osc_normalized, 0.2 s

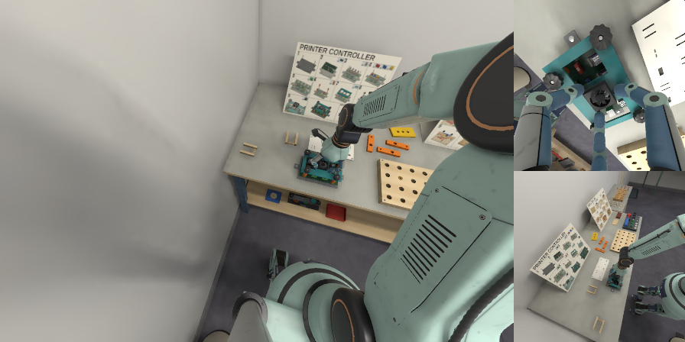R 428 62 73, 0 0 -100, 49 -87 0, 52, tips 0 -34 146, 29 17 146, -29 17 146. Base. Camera 32 227 669, 44 13 -89, 28 -96 0

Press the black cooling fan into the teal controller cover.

[-0.001, -0.001, -0.023, 0.000, 0.000, 0.000, 0.21, 0.000, 0.000, 0.000, 0.000, 0.000, 0.000, 0.000, 0.000, 0.000, 0.000, 0.000, 0.000]
